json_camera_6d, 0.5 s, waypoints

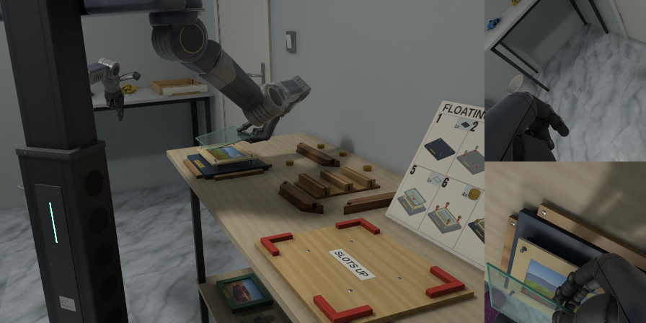R -4 -99 1587, -98 19 1, 18 91 37, 0, tips 15 40 124, 25 53 125, 6 51 125, -10 43 56, -22 42 51. L -504 -188 1956, 5 96 28, 17 27 -95, 25, tips 15 -19 125, 15 -75 126, 6 -43 74, -10 -40 66, -22 -39 60. Base. Camera 463, -5 -96 -28
{"right": {"position": [-0.004, -0.099, 1.587], "rotation": [-0.059, -0.369, 0.927, 0.177, 0.910, 0.374], "gripper": 0.000, "thumb": [0.015, 0.040, 0.124], "index": [0.025, 0.053, 0.125], "middle": [0.006, 0.051, 0.125], "ring": [-0.010, 0.043, 0.056], "little": [-0.022, 0.042, 0.051]}, "left": {"position": [-0.504, -0.188, 1.956], "rotation": [0.985, -0.091, 0.149, 0.169, 0.272, -0.947], "gripper": 0.025, "thumb": [0.015, -0.019, 0.125], "index": [0.015, -0.075, 0.126], "middle": [0.006, -0.043, 0.074], "ring": [-0.010, -0.040, 0.066], "little": [-0.022, -0.039, 0.060]}, "base": [0.000, 0.000, 0.000]}

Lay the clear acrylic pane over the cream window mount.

{"right": {"position": [-0.002, -0.082, 1.591], "rotation": [-0.078, -0.392, 0.917, 0.178, 0.899, 0.400], "gripper": 0.000, "thumb": [0.019, 0.071, 0.109], "index": [0.022, 0.043, 0.121], "middle": [0.004, 0.033, 0.114], "ring": [-0.010, 0.044, 0.055], "little": [-0.022, 0.042, 0.051]}, "left": {"position": [-0.504, -0.188, 1.956], "rotation": [0.985, -0.091, 0.149, 0.169, 0.272, -0.947], "gripper": 0.024, "thumb": [0.015, -0.020, 0.125], "index": [0.015, -0.075, 0.126], "middle": [0.006, -0.043, 0.074], "ring": [-0.010, -0.040, 0.066], "little": [-0.021, -0.039, 0.060]}, "base": [0.000, 0.000, 0.000]}
